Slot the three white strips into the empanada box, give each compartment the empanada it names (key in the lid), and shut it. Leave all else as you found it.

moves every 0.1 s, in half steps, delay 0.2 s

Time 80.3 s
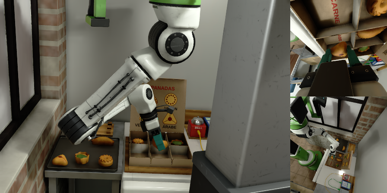C519 R527653541541591502495499600052e456602472

hold
hold
R500518500500500500495
R500538500
R502548500
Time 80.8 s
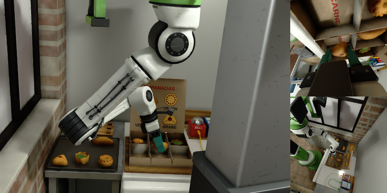C519 R527654541541591502495500600052e457602471

R500548500500502498500
R500540500
R500526500500500500510
R500512500500500500510
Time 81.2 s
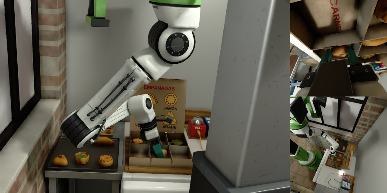C519 R527663541541591502496500600051e459604470

R500504500500500500500
hold
hold
R500498500
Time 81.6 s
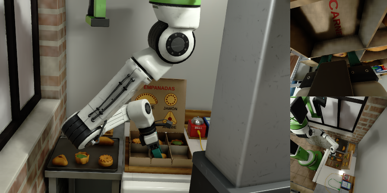C519 R527667542542591502496500600057e459605470

hold
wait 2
R500476500
R500450500
R498428502500500502500
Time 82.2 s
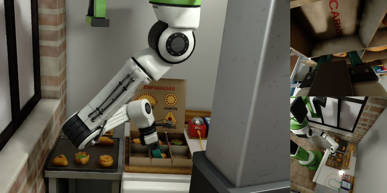C519 R527667542542591502496500600061e459605470

R490420508503498507496
R462436525512498521500
R430462540523498537500
R411482553529496549500
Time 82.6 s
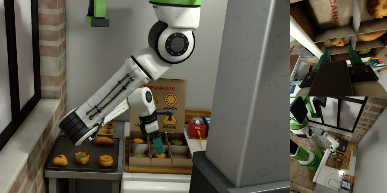C519 R526653542540592503495499600061e456602472

R404494559530494553500e471466529
R397498564524496552500
R390498565516496550500
R387498562503498546500
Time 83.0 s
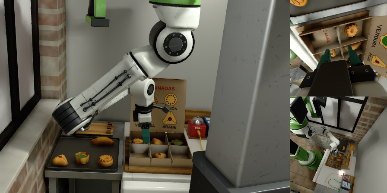C519 R509648553507597522496478598057e450596477

R388496558487498540500e480462574
R390498557475496533500e485456589
R397502554468494528500e493458591
R416520542471494522500e505474575
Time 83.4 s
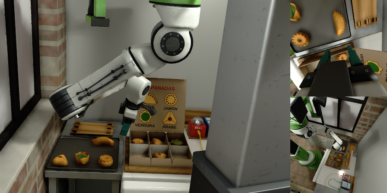C519 R484647566474594523503477597057e445588489

R439538530478496516500e513490554
R466542515488498508500
R489536506495500503500
R500520500
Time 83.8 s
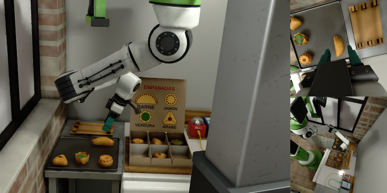C519 R466652575458591502501498600057e446582505

hold
hold
hold
hold
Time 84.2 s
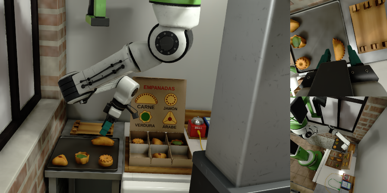C519 R464656576457590500501500600057e447584507

R500516500
R500534498
R500544498
R500546498502500500500e510516500
R500538498
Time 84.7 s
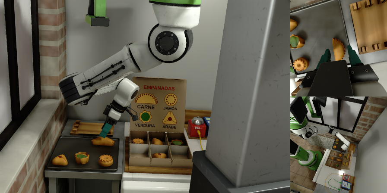C519 R464660576457590500501500600057e448586506

R500528500
R500514500
R500504498
hold
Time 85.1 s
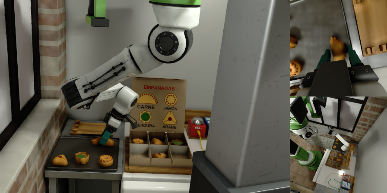C519 R464668576457590501501499600057e451589506

R500500500500500500497
R500500500500500500496
hold
hold
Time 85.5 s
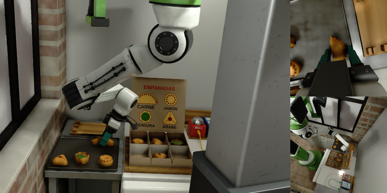C519 R464669576457590501501499600057e451589506

R500498500500500500497
hold
R500500500500500500497
R500500500
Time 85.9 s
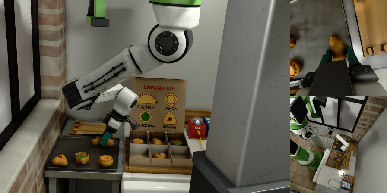C519 R464669576457590501501499600050e451589506

R500500500500500500497
hold
hold
R500498500500500500497
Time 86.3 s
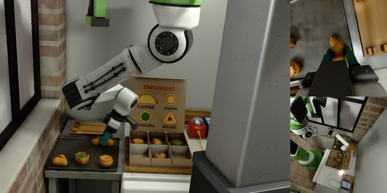C519 R464669576457590501501499600045e451589506

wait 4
R502478500
R502454498
R500432498e478470499
R503418496500504500500e473462501
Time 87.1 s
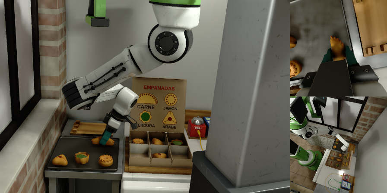C519 R464667576457590501502500600043e450589506

R517422485500520502500e471462490
R535438471500538502500e470464477
R546464458498550500500e472468470
R552488456498556500500e474472468
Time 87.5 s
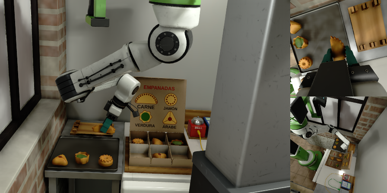C519 R466652575457590504508499600043e445581505

R555500454500558500500e478474471
R557500453500560500500e479472475
R557500453500560500500e481468482
R557500453498558500500
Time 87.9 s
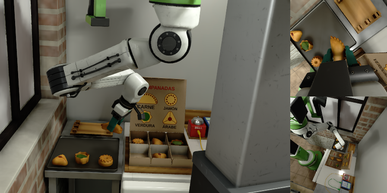C519 R477647565462590521547500588043e439575498

R557500451498558500500
R557500451500560500500
R557498451500560500500e487460505
R557500451500558500500e491462514
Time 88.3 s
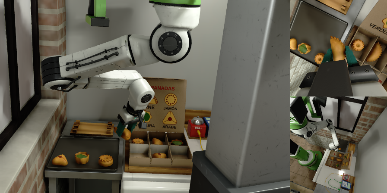C519 R489647555474590535581500559043e435568494

R555510452500554500500
R550520457498548500500
R530528474498530500500
R513530488500512500500
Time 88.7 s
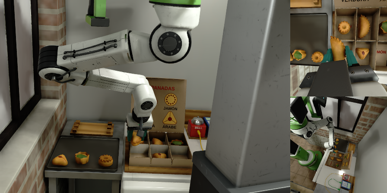C519 R501648545492590543598500519043e433562496

R503518496
hold
hold
hold
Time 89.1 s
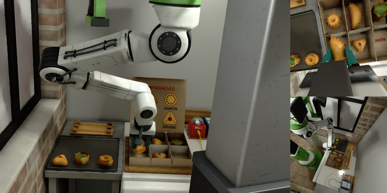C519 R506654541498590544600500505043e434563497

R500500500
R500502500500500500495
R502518500
R502536502
R502548500e511526506
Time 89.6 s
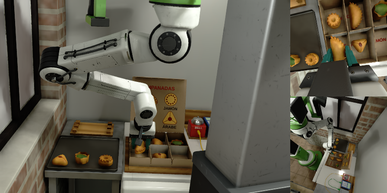C519 R505654541498590544600500505043e434563497

R500550500500502500500e511524506
R502538500
R500526500498500500510
R500512500500500500507
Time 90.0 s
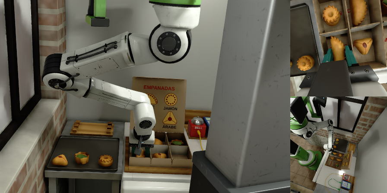C519 R506665541498590544600500504041e436569498

R500504500500500500500
hold
hold
hold
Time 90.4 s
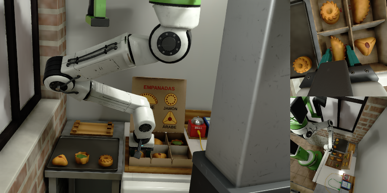C519 R506667541498590543600500504051e437571497

hold
hold
hold
R500478500
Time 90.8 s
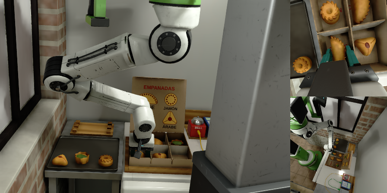C519 R506667541498590543600500504048e437571497

R500456500
R498436500
R492424498500496500519e485452501
R471432494500482500500e478452479
